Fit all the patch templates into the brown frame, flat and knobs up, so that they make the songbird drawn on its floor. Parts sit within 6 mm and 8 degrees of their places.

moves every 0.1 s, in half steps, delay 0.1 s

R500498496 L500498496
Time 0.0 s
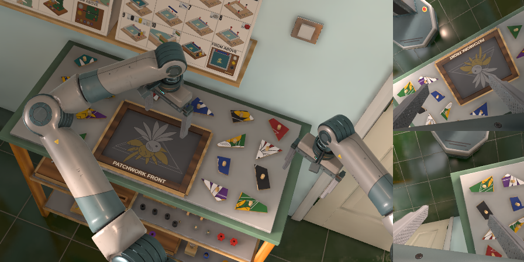C557 R614803401500600500425500566128e653747326 L509785436500600500425500566128e434748411

B500503501
B499509505
L497498499 B497518511
R494498501 B496528516
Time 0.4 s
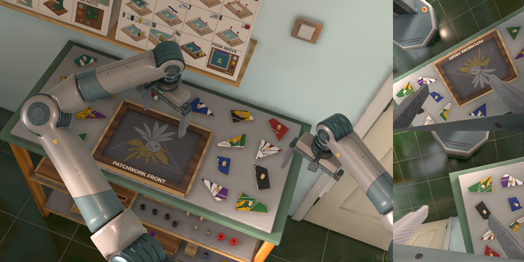C557 R612803403500600500424500565128e651747328 L506784437500600500424500565128e432748411

B495538521
B494545525
B492551529
B491556532
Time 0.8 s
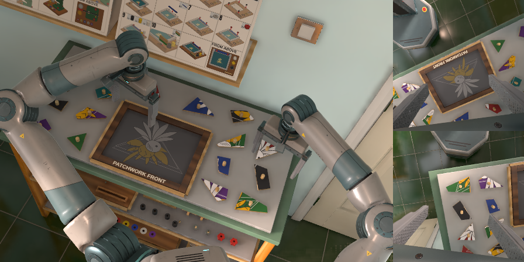C557 R588803418500600500420500560128e635747343 L480785445500600500420500560128e411748413

B491560534
B490562536
B490563537
B490563537
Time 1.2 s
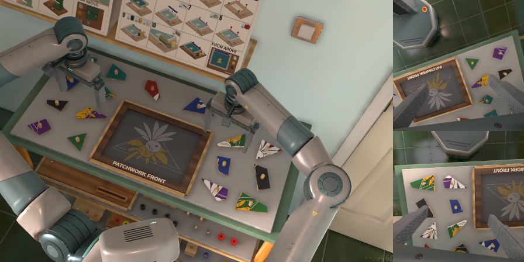C557 R551803437500600500414500552128e606747367 L441785452500600500414500551128e376748414

B491562536
B491559534
B492554531
B493548527
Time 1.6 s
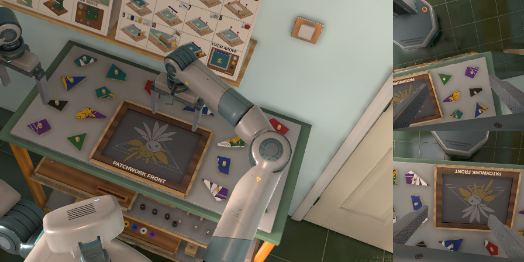C557 R511803452500600500409501542128e574747389 L400785456500600500409500542128e340748411

B494541524
B495533519
B496525514
B498516509
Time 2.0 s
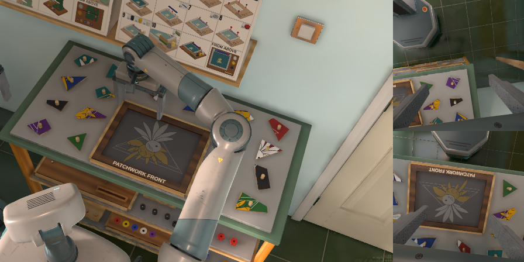C557 R486803460501600500407501536128e550747401 L375785456501600500407500536128e315748407

hold
hold
hold
R501498497
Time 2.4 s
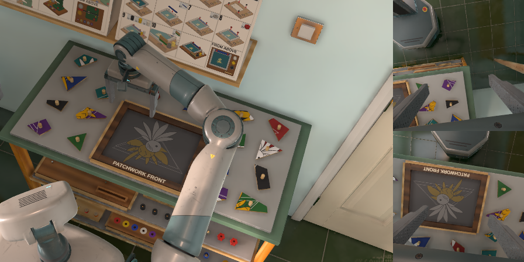C557 R482803461500600500406500535128e545747404 L371784456500600500406500535128e310748405

hold
hold
hold
hold
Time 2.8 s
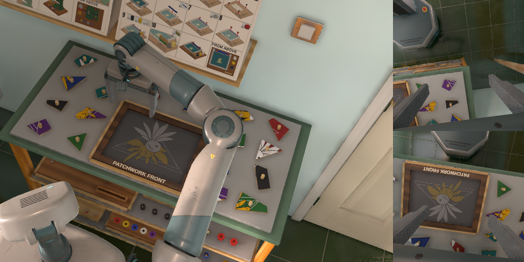C557 R482803461500600500406501535128e544747404 L370785456500600500406500535128e310748405

hold
R515522493500504500460 L505522502500500500460e499522513
R527548492501508502460 L510550508502502499460e497542523
R550582489501512502460 L517588519502504499460e493560529
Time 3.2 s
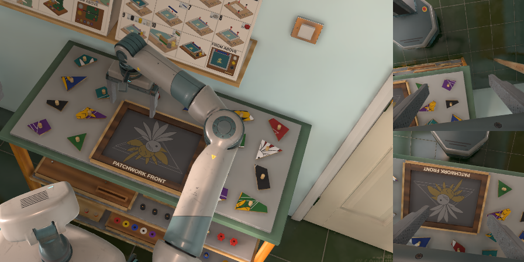C557 R483805460500600500407500536108e545747404 L371786456500600500406500535114e310749406

R568604485501516502460 L526612528504504500460
R586620481500520500460 L531632534504506500460
R598628478500524500482 L534642537505506498477
R609628475500528500500 L539646542505506498500
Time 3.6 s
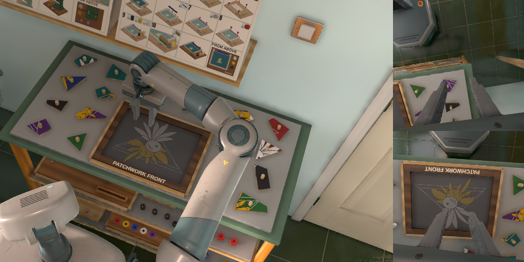C557 R494821459500600500410500544036e555755402 L375804461500600502407499537037e309757410

R617622473500530500500 L542648545507508497500e514526531
R627608471500534500500 L547644551507508497500e524516539
R639592468500536500500 L552640558509510496500e535508548
R652562467500538500500 L560630570509512496500
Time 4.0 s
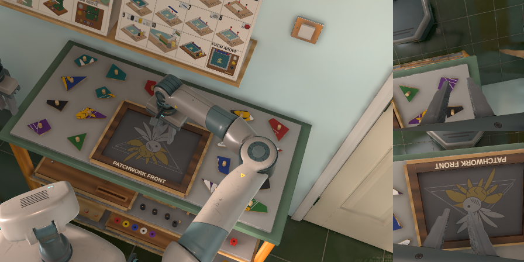C557 R512840455500600500419500559037e571766396 L382828469501600504409500541036e311762415

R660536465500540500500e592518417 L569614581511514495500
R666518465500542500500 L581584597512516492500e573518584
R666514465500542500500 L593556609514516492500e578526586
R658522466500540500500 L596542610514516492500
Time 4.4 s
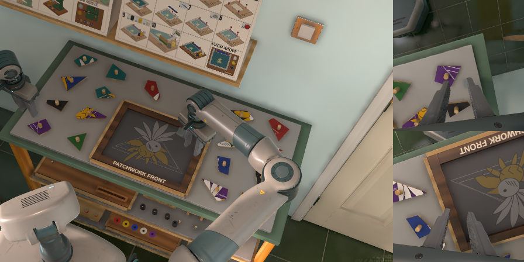C557 R537847450500600500434499575037e586771383 L392845482504600508412500548036e320763426

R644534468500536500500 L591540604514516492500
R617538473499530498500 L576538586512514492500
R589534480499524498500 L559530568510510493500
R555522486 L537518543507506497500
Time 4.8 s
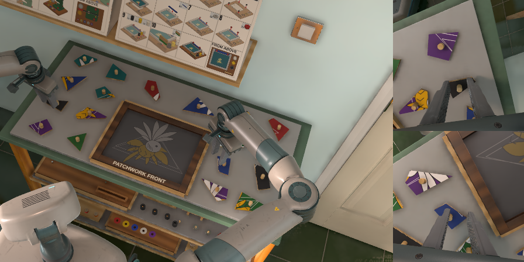C557 R559852446499600500450500586037e596774370 L406852498509599513416500555036e332767437

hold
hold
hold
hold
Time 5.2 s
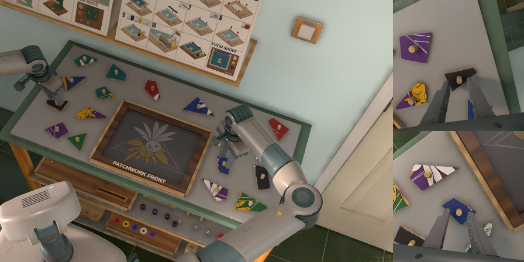C557 R564854445500600500454500589037e599776367 L409854502510598516417500556036e336768441

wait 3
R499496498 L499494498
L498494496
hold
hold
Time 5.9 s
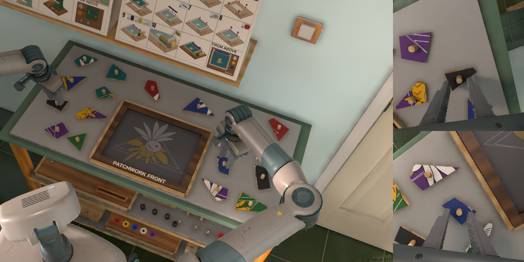C557 R564854445500600500454500589037e599776367 L409854502510598516417500556036e336768441

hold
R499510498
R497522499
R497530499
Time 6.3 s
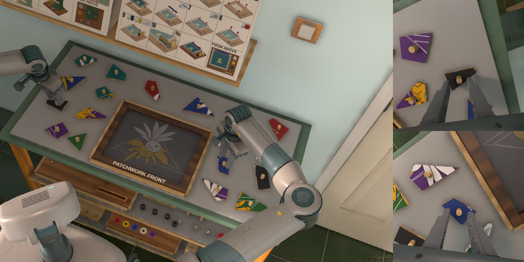C557 R564855445500600500454500589037e599776367 L409854502510598516417500556036e336768440

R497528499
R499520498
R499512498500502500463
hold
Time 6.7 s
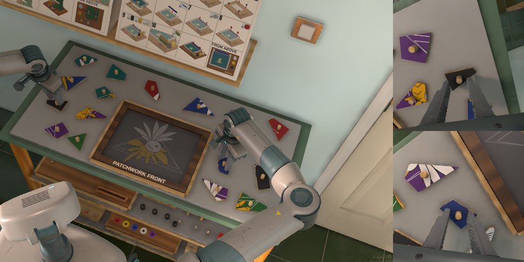C557 R564859445500600500454500589032e598778368 L409854502510598516417500556036e336768441

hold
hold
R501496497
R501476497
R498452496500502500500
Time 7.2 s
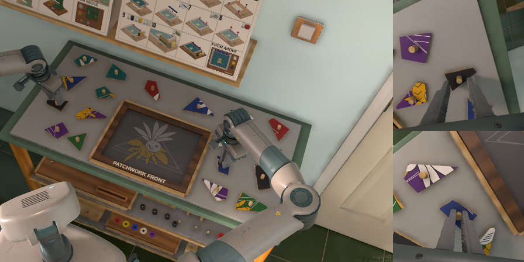C557 R564860445500600500454500589011e598778368 L409854502510598516417500556036e336768441

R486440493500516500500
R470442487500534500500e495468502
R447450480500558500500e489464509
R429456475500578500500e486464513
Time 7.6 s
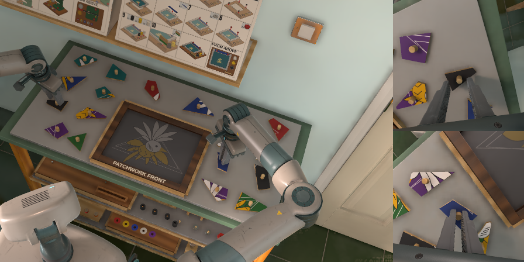C557 R561851444500600500464500593011e598775367 L409853502510598516417500556036e336768441

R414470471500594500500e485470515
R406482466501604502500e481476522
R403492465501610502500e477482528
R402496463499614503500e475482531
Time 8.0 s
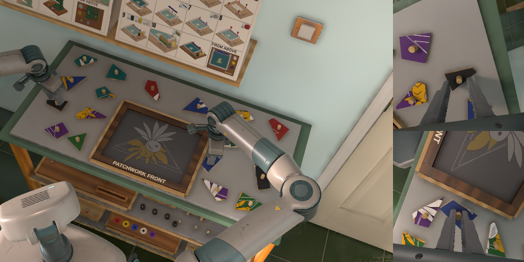C557 R548847440501600500514499599011e596769369 L409854502510598516417500556036e336768441

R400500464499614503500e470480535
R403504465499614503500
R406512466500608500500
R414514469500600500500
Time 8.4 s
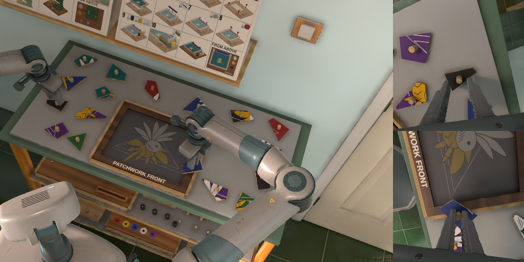C557 R532847434500600500569500573011e592766374 L409854502510598516417500556036e336768441

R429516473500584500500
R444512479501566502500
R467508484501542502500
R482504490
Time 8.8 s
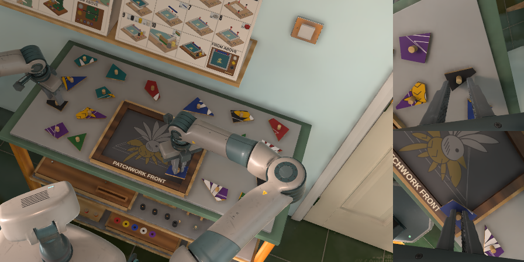C557 R521850431500600500593499536011e587764380 L409854502510598516417500556036e336768441

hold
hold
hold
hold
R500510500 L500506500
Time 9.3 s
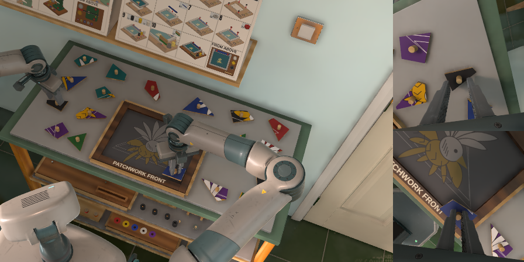C557 R519850430500600500595500530011e587765381 L409854502510598516417500556036e336768441

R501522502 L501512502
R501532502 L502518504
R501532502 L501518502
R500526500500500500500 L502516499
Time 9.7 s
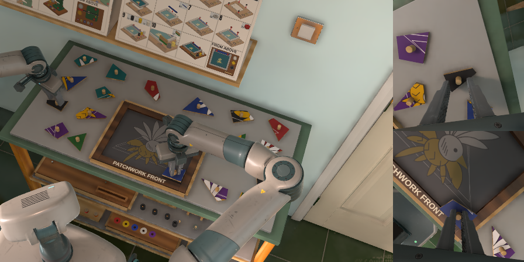C557 R519854431500600500595500530011e586766381 L409856502511598516417500556036e336769441

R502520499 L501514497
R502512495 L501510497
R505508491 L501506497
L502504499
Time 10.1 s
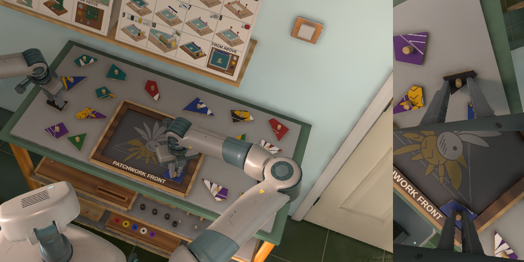C557 R519857431500600500595500530011e586769382 L409858502510598516417500556036e336770441

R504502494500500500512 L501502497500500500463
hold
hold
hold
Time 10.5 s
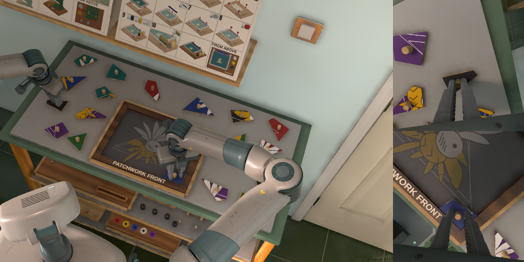C557 R520858430500600500595500530023e587769382 L409859502511598516418500557011e337770442

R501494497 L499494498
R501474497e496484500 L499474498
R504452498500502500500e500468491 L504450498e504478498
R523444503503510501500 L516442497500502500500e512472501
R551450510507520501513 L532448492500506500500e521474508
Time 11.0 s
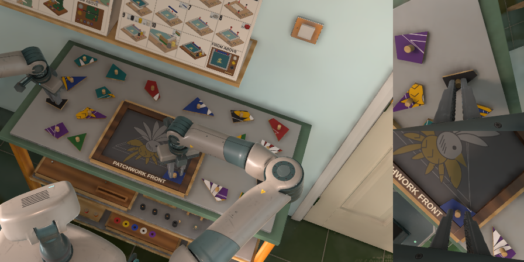C557 R520854430500600500596500530023e587767381 L409855503511598516417500556011e336769441

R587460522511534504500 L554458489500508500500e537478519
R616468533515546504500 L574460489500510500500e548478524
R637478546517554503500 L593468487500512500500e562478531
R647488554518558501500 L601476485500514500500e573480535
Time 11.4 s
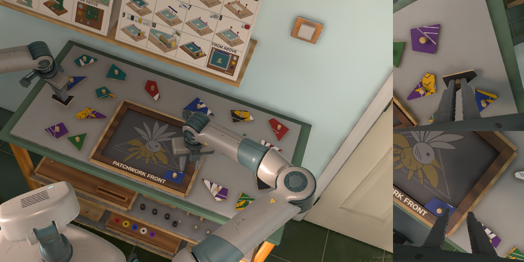C557 R533847434499600506599500511036e592764373 L418848501511598515420500560011e340765443

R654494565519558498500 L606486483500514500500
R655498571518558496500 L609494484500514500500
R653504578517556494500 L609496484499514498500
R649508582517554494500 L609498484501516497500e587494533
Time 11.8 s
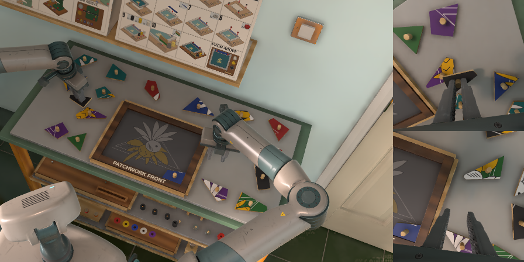C557 R557846445502599515598501480036e599766363 L434846499512598514425500566011e352762448

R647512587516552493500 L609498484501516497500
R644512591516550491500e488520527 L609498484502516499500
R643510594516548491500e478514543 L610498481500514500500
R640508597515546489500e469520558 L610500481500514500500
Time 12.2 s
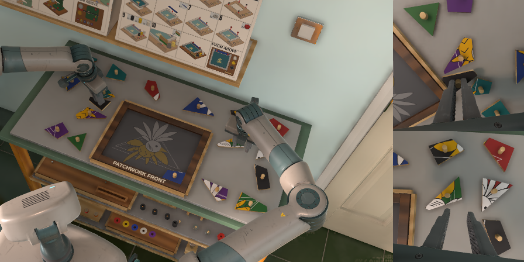C557 R581848458511597521588501453036e600769363 L452846497514598513431500572011e365761453

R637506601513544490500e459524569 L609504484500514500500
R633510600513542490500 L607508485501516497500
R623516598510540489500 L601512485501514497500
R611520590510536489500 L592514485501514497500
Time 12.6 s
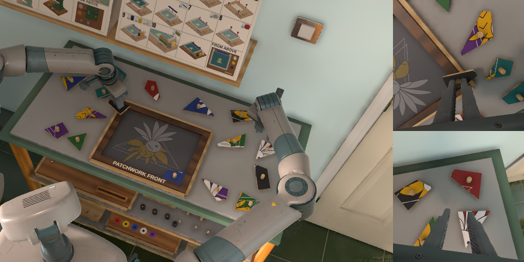C557 R603850474520595523574501433036e595772372 L469847495515598512437500577011e380761456

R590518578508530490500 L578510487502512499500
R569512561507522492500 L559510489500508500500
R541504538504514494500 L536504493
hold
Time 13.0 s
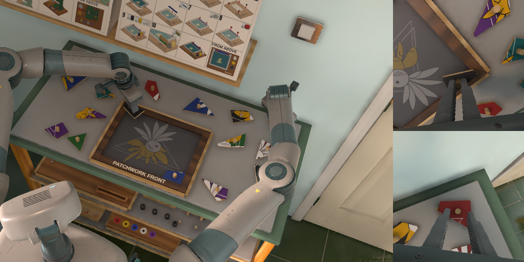C557 R618853486528593523562500422036e585779386 L481849493515598511441500581011e391763458

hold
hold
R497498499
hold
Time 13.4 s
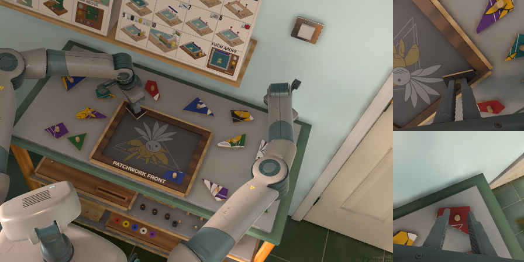C557 R620853488529593522561500421036e581781389 L483849493516598511442500581011e393764458

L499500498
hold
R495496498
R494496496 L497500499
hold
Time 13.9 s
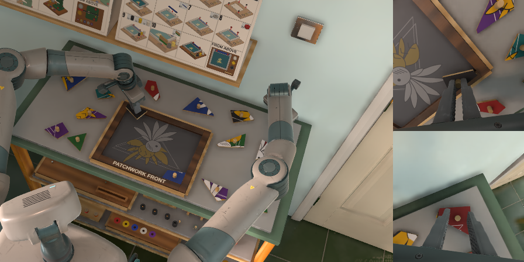C557 R619853488529593522561500421036e581781389 L483850493516598511442500581011e393764458

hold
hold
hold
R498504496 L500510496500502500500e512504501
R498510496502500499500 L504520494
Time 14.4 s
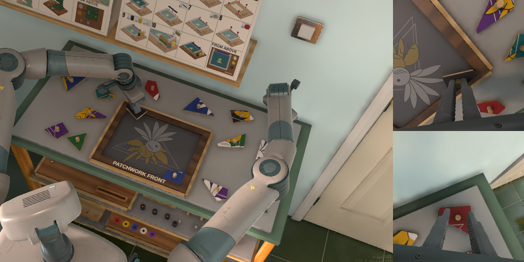C557 R619853488529593522561500421036e581780389 L483850493516598511442500581011e393764458

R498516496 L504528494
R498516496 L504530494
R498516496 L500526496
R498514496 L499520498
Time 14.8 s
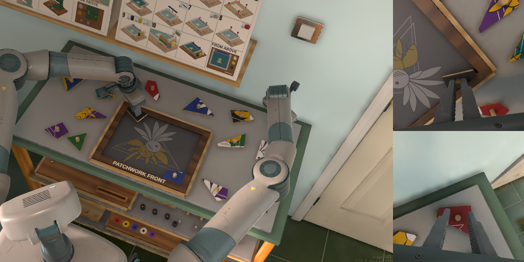C557 R619856488530593523561500421036e582782389 L483854492516598510442500582011e395765458

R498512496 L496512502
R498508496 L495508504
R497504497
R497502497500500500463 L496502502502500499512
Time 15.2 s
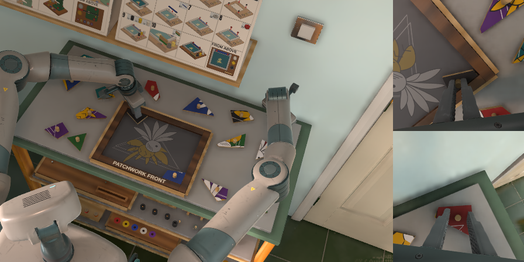C557 R619858488530593523561500421036e582783389 L483857492516598511442500582011e395767459

hold
hold
L499498498500500500500
R497494497 L499494498
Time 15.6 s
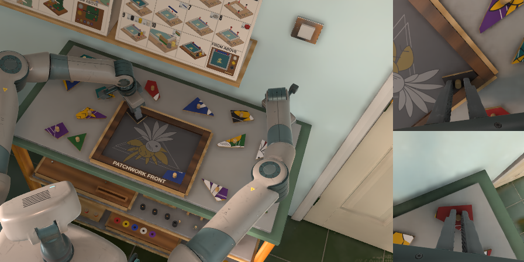C557 R619859488530593523561500421012e582783389 L483857493516598511443500582023e394767459

R497472497 L499474498
R494452496500498500500 L497452497500502500500
R477448484500488500500 L482448489497510503500
R452460467500474500500 L463458477493524510513
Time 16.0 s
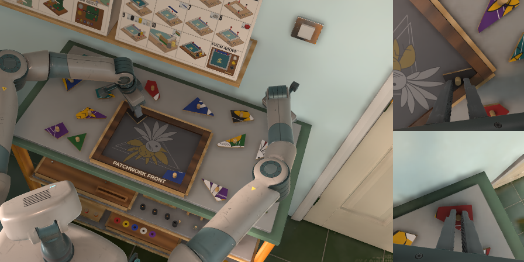C557 R619855488529593523561500421012e582782389 L483853493516598511443500582023e394766459

R422474449500458500500 L441472467492538517500e480484496
R398480439500446500500 L427478460490550522500
R375482427499434503500e565470410 L411480463489562529500
R359482421499424503500e557474413 L401482466489572534500
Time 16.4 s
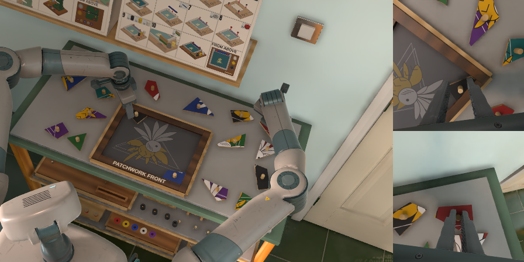C557 R607851481525592529577500436012e591776378 L474849488508600504461499592036e390763458

R349486417499418503500 L397486476492578536500
R344490417498414501500 L396490488496582539500
R341490420498410501500 L399492504500582539500e498486496
R338490424498408501500 L405492518503582540500e502480495
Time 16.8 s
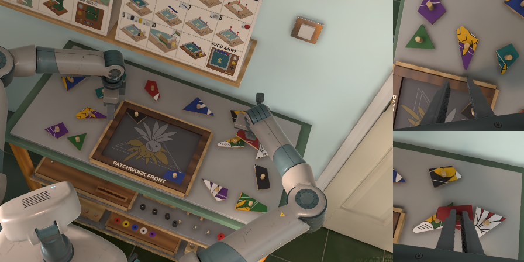C557 R584849468510592537597499475012e600772364 L458847485490599501503499600036e387760457

R336486429499406503500 L412494533509582540500
R335484431499404503500 L418496548513582538500
R335484436499402503500 L427498561518580536500
R336486442499400503500e487502525 L432500574521578532500
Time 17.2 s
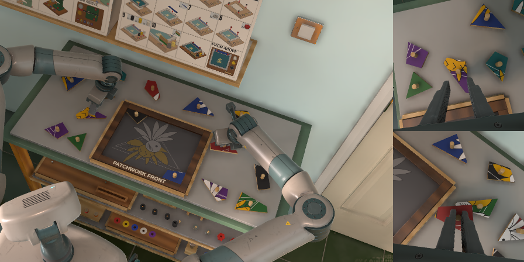C557 R559847457491593536597499526012e603771358 L445846490472595515546500589036e386757456

R334490448498398501500 L442502585524576529500
R332494453500396500500 L448504594525576526500e467498495
R332496457500394500500 L454506602528572523500e456508496
R335498465501392502500 L461506608528570518500e442530498
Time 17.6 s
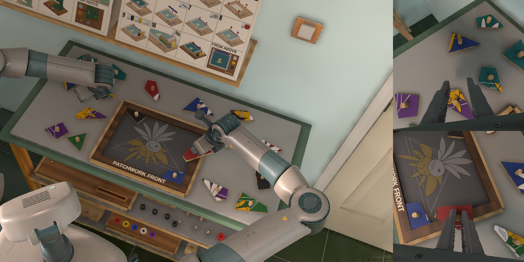C557 R533846449473593526569500573012e601772362 L436847504469587539579500562036e381756455

R337498470499390503500 L466506614529568516500e431542498
R339498478499390503500 L472504618529566511500e424554497
R340498486501388502500 L476502623530564508500e421562494
R341498493501388502500 L481500623528560505500e426560492
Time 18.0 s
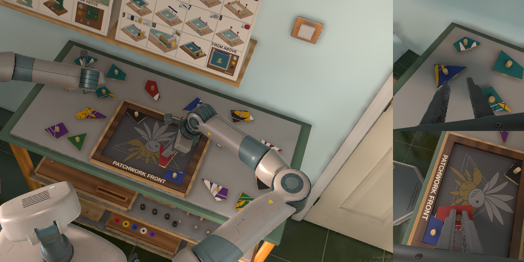C557 R508846445463593505516500599012e592774377 L431848523481577561596500529036e371761455

R345500502501386502500 L484504626529558502500
R348502509500386500500 L486510625529554500500
R359506517500392500500 L490516619526550499500
R369512521503398501500 L491516612523546498500
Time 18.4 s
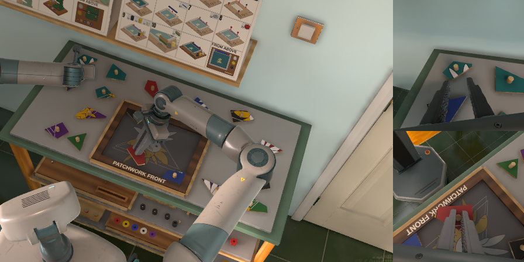C557 R484846446467593482455501589012e571778397 L428850543501567575600500498036e360770453

R392514522501414502500 L496512594519538498500
R416516518503430501500 L496508574515530495500
R446510511503454501500 L502502548511520495500
L502500523
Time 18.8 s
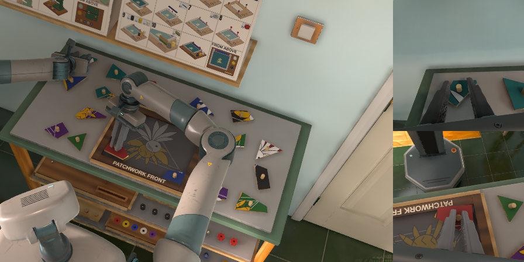C557 R466849450478592469420501559012e546782412 L427852558518559579597501478036e357776453

hold
hold
L502496499500500500500
L499498498
